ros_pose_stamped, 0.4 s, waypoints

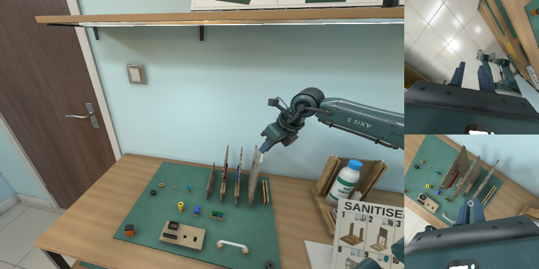R 472 -430 287, 41 7 -91, 17 -99 0, 10. L 308 350 376, 0 0 -100, 0 -100 0, 31. Base. Head -24 30. Camera 112 -37 624, 79 -35 -50, -41 -91 0
right_pose: {position: {x: 0.4720, y: -0.4299, z: 0.2870}, orientation: {x: -0.973, y: -0.081, z: -0.214, w: 0.018}}
right_gripper: {position: 0.0103}
left_pose: {position: {x: 0.3078, y: 0.3501, z: 0.3764}, orientation: {x: -1.000, y: 0.000, z: 0.000, w: 0.002}}
left_gripper: {position: 0.0306}
base: {forward: 0.0000, left: 0.0000, turn_left: 0.000}
head: {pan: -0.419, tilt: 0.524}

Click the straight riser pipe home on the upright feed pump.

right_pose: {position: {x: 0.3825, y: -0.5516, z: 0.2932}, orientation: {x: -0.976, y: -0.034, z: -0.215, w: 0.005}}
right_gripper: {position: 0.0004}
left_pose: {position: {x: 0.3078, y: 0.3501, z: 0.3761}, orientation: {x: -1.000, y: 0.000, z: 0.000, w: 0.002}}
base: {forward: -0.0001, left: -0.0001, turn_left: 0.000}
head: {pan: -0.417, tilt: 0.527}
